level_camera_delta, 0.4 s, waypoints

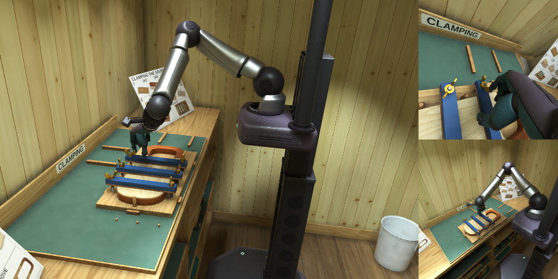R -233 541 1069, 0 100 0, -65 0 76, 32, tips 15 16 124, 14 82 126, 7 43 74, -10 41 66, -21 40 59. Base. Camera 647, 2 41 91, 100 -5 0

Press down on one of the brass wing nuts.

R495500487500499500486t500500500i503491499m500501499r500500500l499500499 B500500500
